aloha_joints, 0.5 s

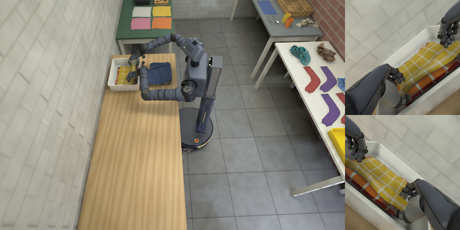R joints 80 55 -91 85 74 -34 20, 671 -275 76, 16 12 -98, 93 30 19, 36, tips 15 21 124, 21 72 125, 4 72 125, -13 73 122, -28 75 109. L joints 79 5 -90 79 32 -76 87, 634 -80 76, 19 -5 -98, -98 -7 -19, 36, tips 15 -21 124, 21 -72 125, 4 -73 125, -12 -73 121, -28 -75 109. Torso joints 633. Base. Camera 51 1102 1423, 8 -52 -85, -99 -15 -1
[1.373, 0.082, -1.578, 1.385, 0.550, -1.334, 1.525, 0.38, 0.015, -0.021, 0.124, 0.021, -0.072, 0.125, 0.004, -0.073, 0.125, -0.012, -0.073, 0.121, -0.028, -0.075, 0.109, 1.402, 0.954, -1.587, 1.481, 1.283, -0.589, 0.355, 0.38, 0.015, 0.021, 0.124, 0.021, 0.072, 0.125, 0.004, 0.072, 0.125, -0.013, 0.073, 0.122, -0.028, 0.075, 0.109, 0.633, 0.000, 0.000, 0.000]

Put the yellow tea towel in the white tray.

[1.404, 0.086, -1.546, 1.390, 0.610, -1.349, 1.459, 0.54, 0.015, -0.011, 0.124, 0.021, -0.083, 0.125, 0.004, -0.083, 0.125, -0.012, -0.084, 0.121, -0.027, -0.084, 0.109, 1.436, 0.954, -1.572, 1.482, 1.338, -0.642, 0.291, 0.53, 0.015, 0.011, 0.124, 0.021, 0.083, 0.125, 0.004, 0.083, 0.125, -0.013, 0.084, 0.122, -0.027, 0.084, 0.109, 0.633, 0.000, 0.000, -0.001]
